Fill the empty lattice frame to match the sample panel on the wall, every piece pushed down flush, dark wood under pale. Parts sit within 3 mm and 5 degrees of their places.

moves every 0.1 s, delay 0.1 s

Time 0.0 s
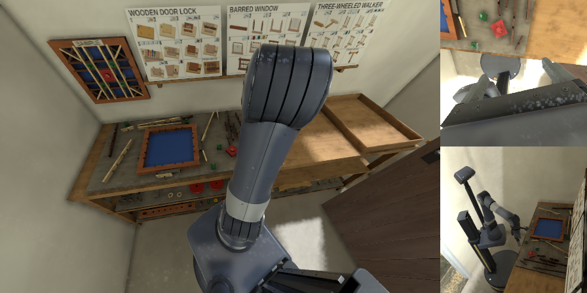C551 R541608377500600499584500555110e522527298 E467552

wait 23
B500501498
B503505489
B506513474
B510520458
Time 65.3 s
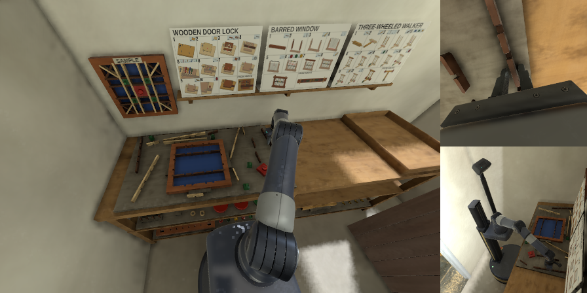C548 R586687426500600501598500522021e562594351 E492548

hold
hold
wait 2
R500486499
R498472499
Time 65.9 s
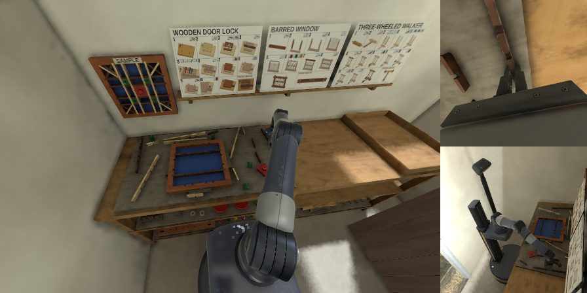C548 R586687426500600501598500522009e562594351 E492548

R491463496500497500500
R480464493500493500500
R464477489500487499500
R450492485500482498500
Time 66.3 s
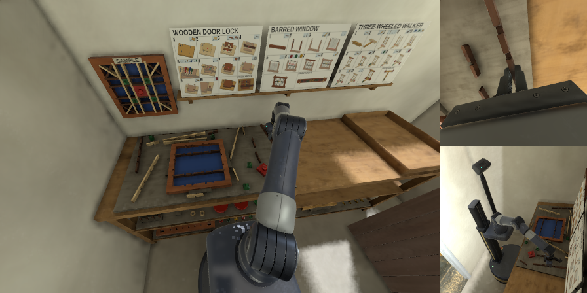C548 R582673425500600502596500527009e559583348 E492548

R443499483500480498500
R442499483501480498500
R442500482501479499500
R442500482501479499500
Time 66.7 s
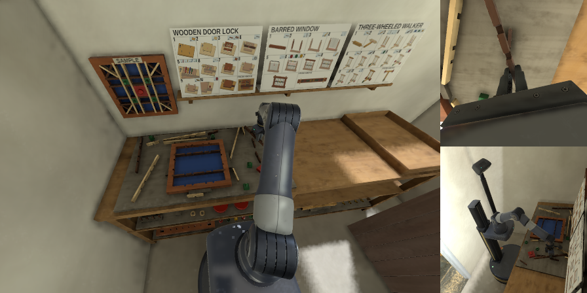C548 R559671418502600503585497553009e547569344 E492548

R443499483501480499500
R442499483501480499500
R442500483501480499500
R443500483501479499500
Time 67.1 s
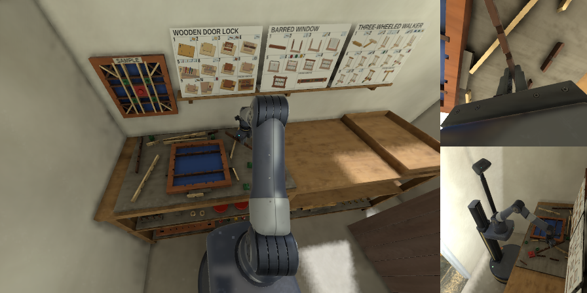C548 R534671410503600505564494577009e534561339 E492548

R442499483502479499500
R443499483502480499500
R442500483501480499500
R443500483501480500500
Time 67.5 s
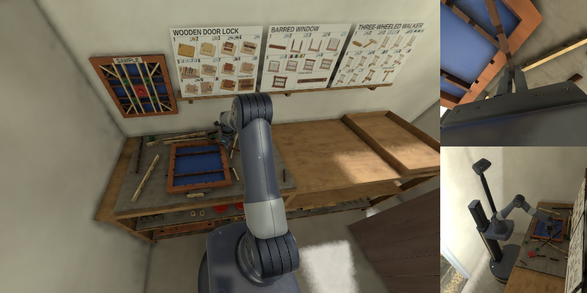C548 R508672403503600509537491593009e520558335 E492548

R442499483502479500500
R443499483502479500500
R444502483502480500500
R449505485502482501500
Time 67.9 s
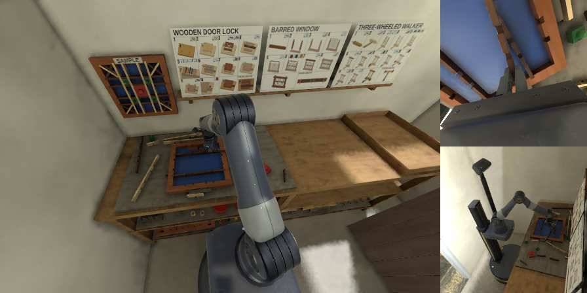C548 R483672396501599512506488599009e508557330 E492548

R464511489501487501500
R482516494501493501500
R494512497
R500503499
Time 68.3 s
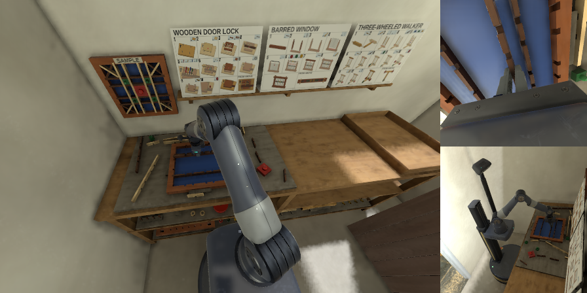C548 R467677391498599513486486598009e500561329 E492548

R502499499500500500500
hold
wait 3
R502499500
hold
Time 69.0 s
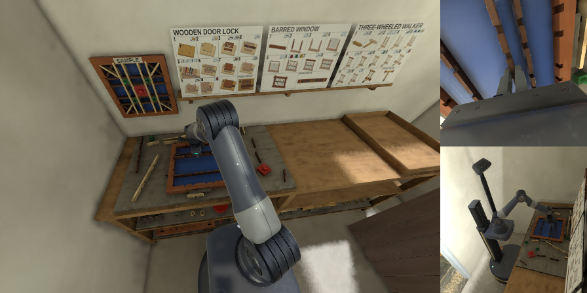C548 R467678391498599514486486598009e499561329 E492548

hold
hold
R501503499
R501506499
R499504498500500501500
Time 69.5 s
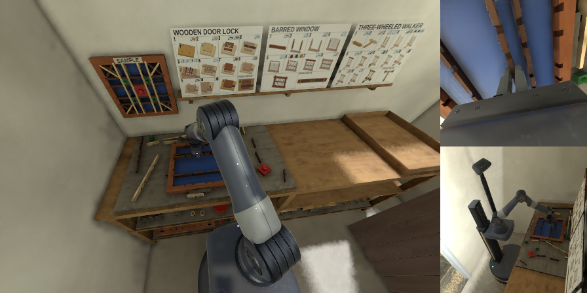C548 R467679391498599514486486598009e499561330 E492548

R498502498
R499502497
R500502496499500501500
R501502495
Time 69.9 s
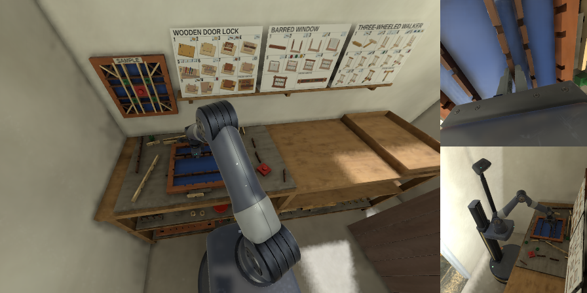C548 R466679391497599514486486598009e499562330 E492548

R501503496497500500500
R501503498494500500500
R501505498491500499500
R501507498491500499500
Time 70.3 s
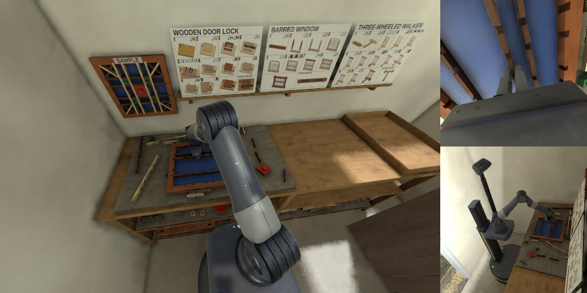C548 R466680390497599510486490598009e499563331 E492548

R500508498493500499500
R500509498496500499500
R500510498
R500507498
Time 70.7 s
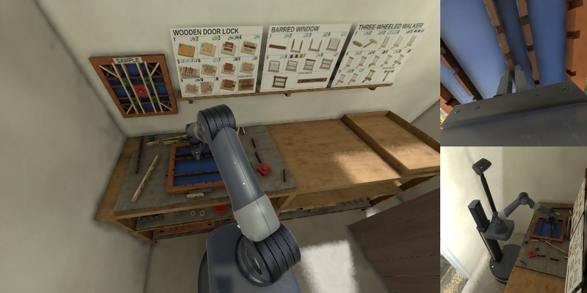C548 R466684390498600500486500599009e498568334 E492548

hold
hold
R500502498499500500510
hold
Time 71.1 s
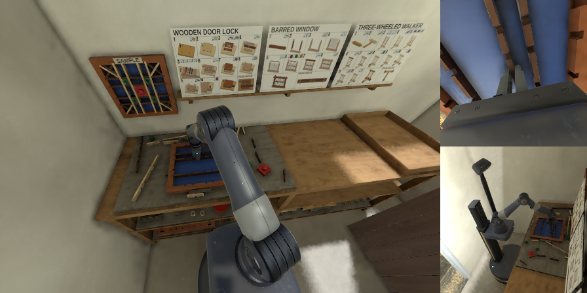C548 R466685391499600500486500599009e498569335 E492548

R501500499
R501494500
R501483499
R501473499
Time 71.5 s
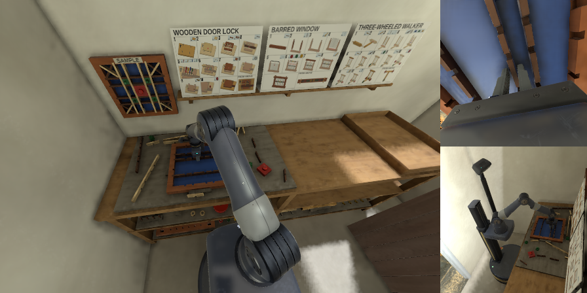C548 R466684390499600499486501599019e498569335 E492548

R501470499
R501474499
R501484499
hold
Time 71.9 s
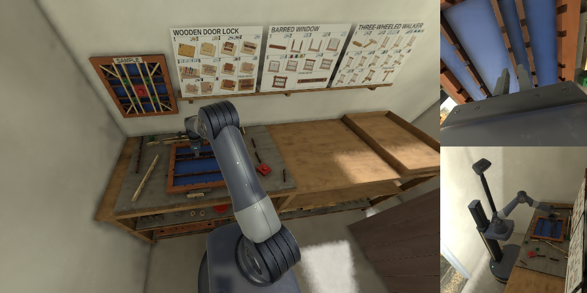C548 R466673390499600499486501599019e500563331 E492548

hold
hold
B500503500
B500512499
B501524499
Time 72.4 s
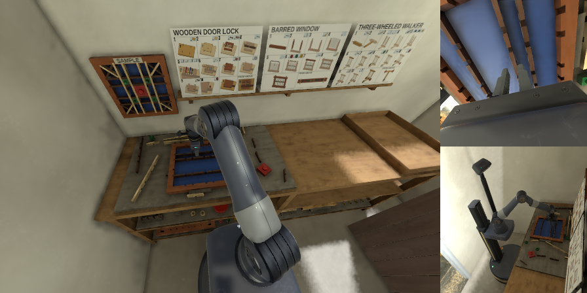C548 R466672390499600499486501599019e500562331 E492548

B502536499
B502546498
B502555498
B502560498
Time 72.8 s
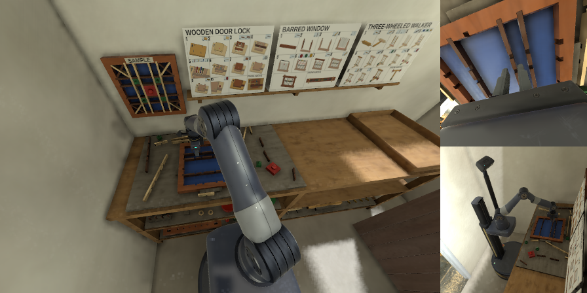C548 R466672390499600499486501599019e503562331 E492548

B502562498
B502564498
B502561498
B502556498
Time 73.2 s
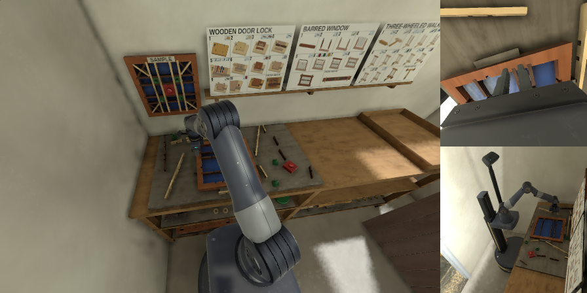C548 R466672390499600499486501599019e504562331 E492548

B502549498
B502539499
B501527499
B500515499
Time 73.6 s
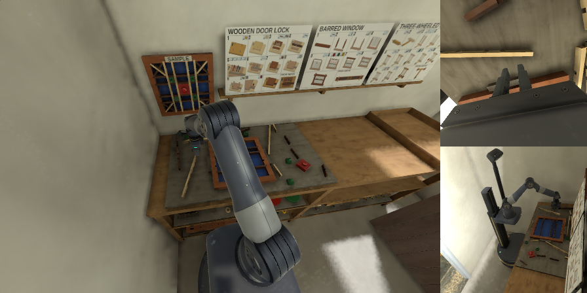C548 R467672390499600499486501599019e503562331 E492548

hold
hold
hold
hold
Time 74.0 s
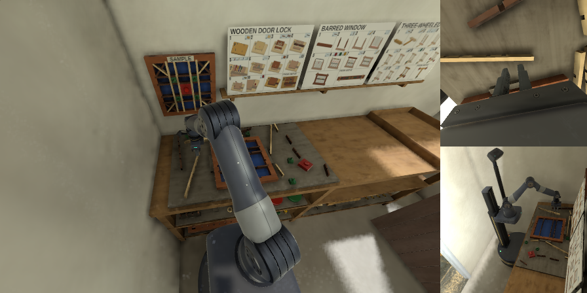C548 R466672390499600499486501599019e500562331 E492548

R493500502501509500503
R486500507501519501500
R478501511502528501500
R473501513502535501500
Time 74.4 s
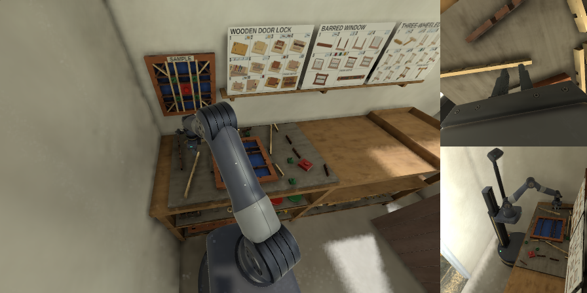C548 R462673392498600500506500600022e499564332 E492548

R470501513502538502500
R469501514503539503500
R469502514503540503500
R470502514502540503500
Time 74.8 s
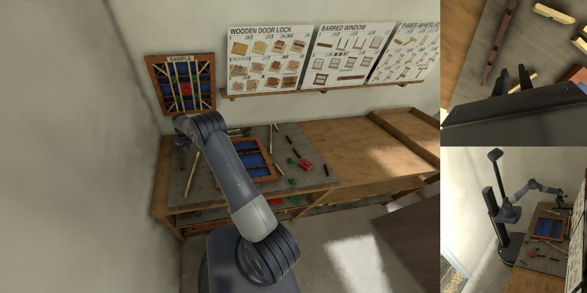C548 R448674399498600506559497581022e492572333 E492548

R471501514502538504500
R473501512502535504500
R479500509502528503500
R485500506501519502500
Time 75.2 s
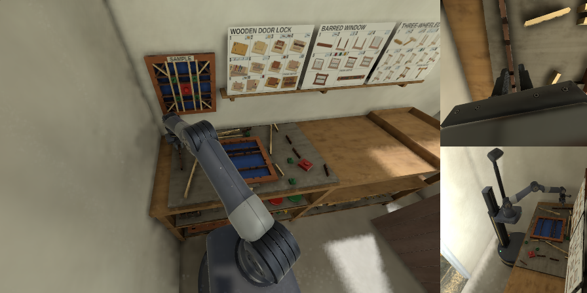C548 R435675404498599510593499537022e485583335 E492548

R494499503501510502500
R499500501
hold
R501499499
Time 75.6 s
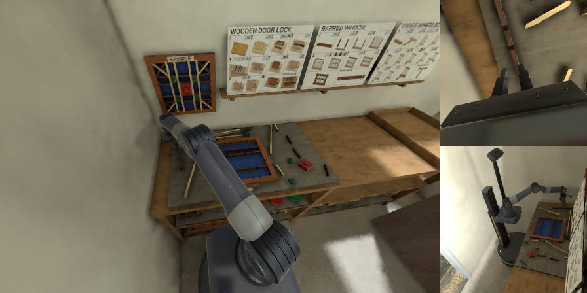C548 R433675406497599511597500525022e483587336 E492548

R501501499
R503511502500499500500
R505523505
R505526505500499500500
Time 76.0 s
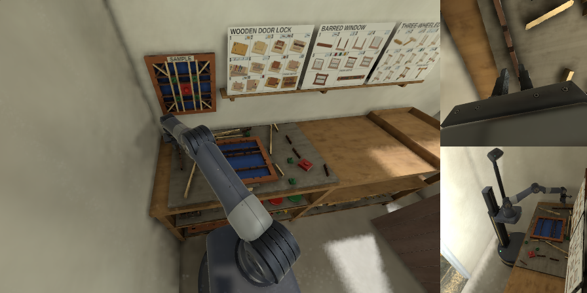C548 R433679407497599511597500526022e483589336 E492548

R502522503
R501511501
R501503499
hold
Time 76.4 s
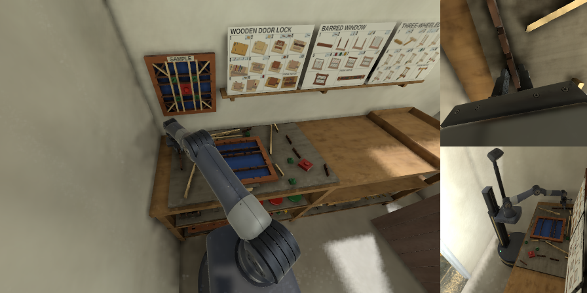C548 R434687408497599511596500526022e483596338 E492548

hold
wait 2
R501499499500500500478
hold
hold
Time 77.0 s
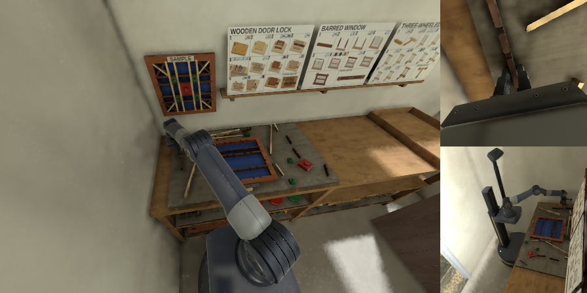C548 R434687408497599511596500526013e483595338 E492548

hold
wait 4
R501485499
R503470498500499500500
R512461495500496500500
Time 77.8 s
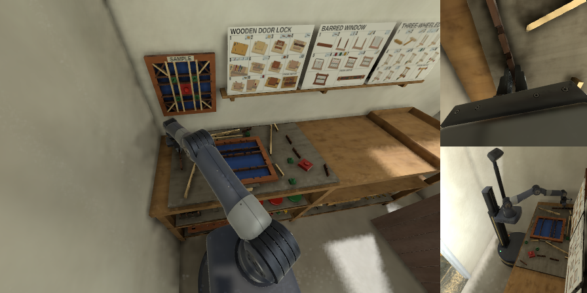C548 R434685408497599511596500526009e483594338 E492548

R524464492500491499500
R540477488500484498500
R554492484501478498500
R561499483501475498500
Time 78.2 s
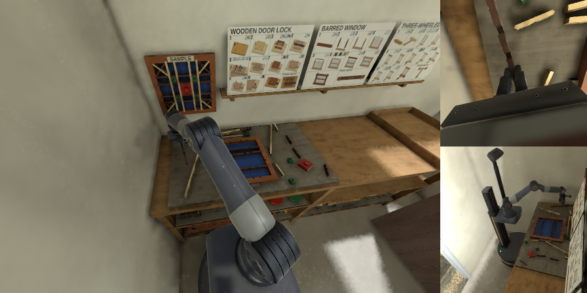C548 R444671405497599511592498540009e489577335 E492548

R561499482501475497500
R561500482501475497500
R561500483501475498500
R561499483501474498500
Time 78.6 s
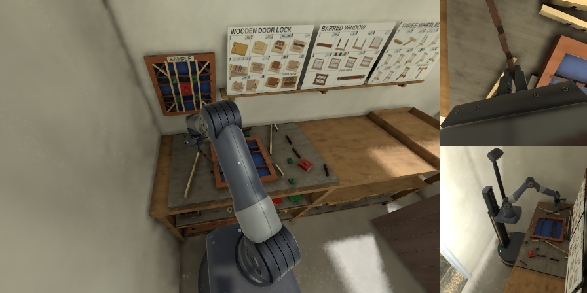C548 R470671398496599511570495571009e503560331 E492548

R561499483502474498500
R561500483502474498500
R560500483502475498500
R561500483502475498500
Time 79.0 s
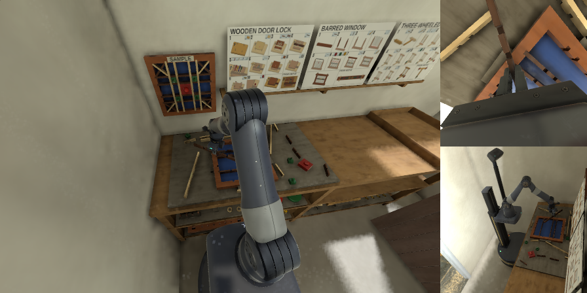C548 R496671391493599512538492592009e517551328 E492548

R561500482503474499500
R559502483503475499500
R555505484502477499500
R538512489501483499500
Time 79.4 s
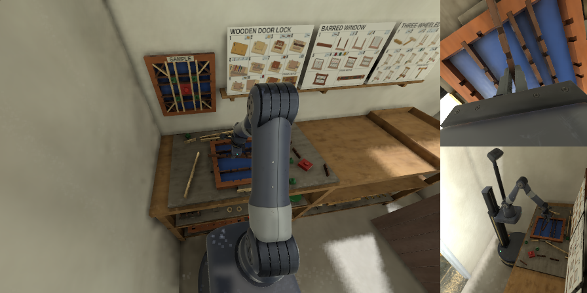C548 R522672384489599512501488599009e532546324 E492548

R521517494501490499500
R508513497
hold
hold
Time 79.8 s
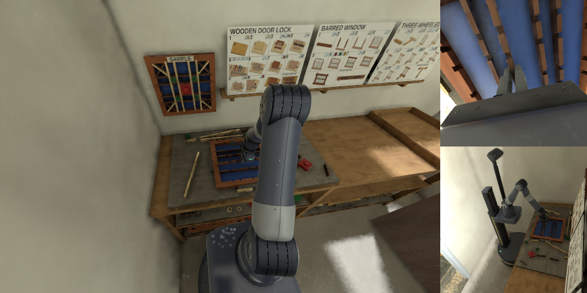C548 R533677381488599511484487598009e538548327 E492548

hold
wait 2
R499500500
hold
hold
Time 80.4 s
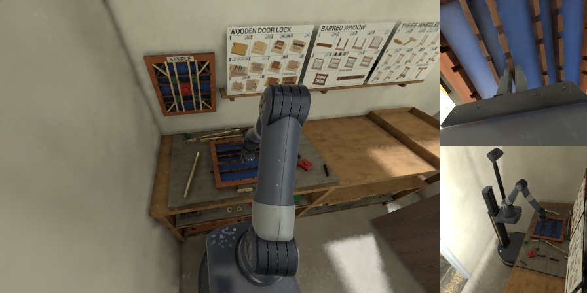C548 R533678381488599512484487598009e538548327 E492548

hold
R500500499500500501500
R500501499
R501503499499500501500
R500504499
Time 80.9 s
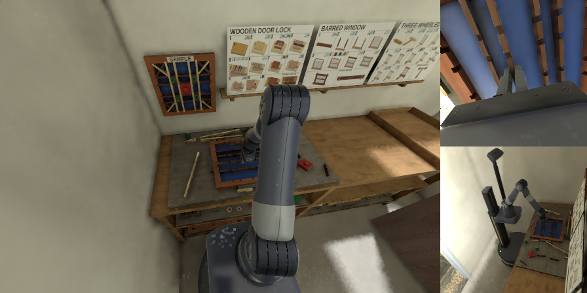C548 R533678381487599511484487598009e538549327 E492548

R499503499
R497501498
R498501497500500501500
R500501496
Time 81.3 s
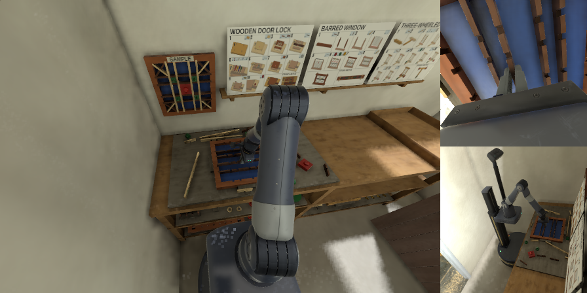C548 R532679380486598511484487598009e538550328 E492548

R501501496499500500500
R501502496497500500500
R500503497494499499500
R500505498492499499500
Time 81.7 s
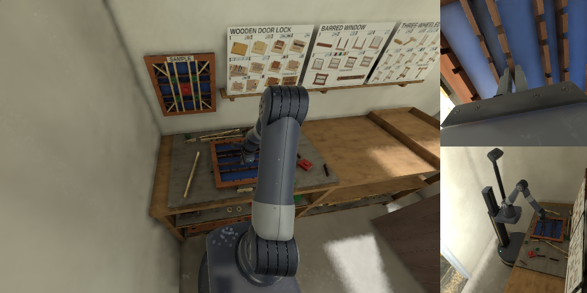C548 R532680380486599509484489598009e538550328 E492548

R500507498492500499500
R500509498493500499500
R500510498495500499500
R499510498
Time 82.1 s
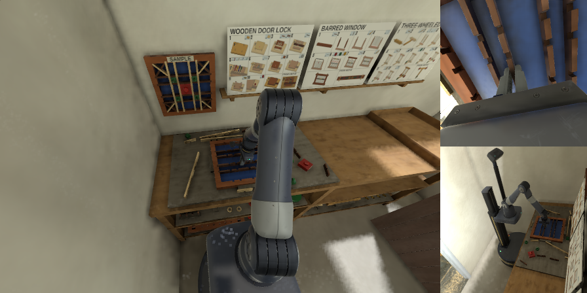C548 R532683380488599498484500599009e538554332 E492548

R499506498
hold
hold
R500502498500500500514
R500501498
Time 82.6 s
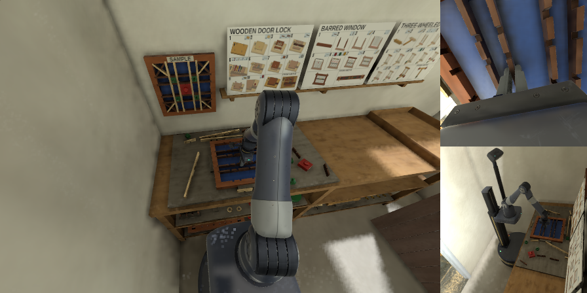C548 R532685380488599497484501599009e537556334 E492548

R500500499
R500495500
R500485500
R498475502
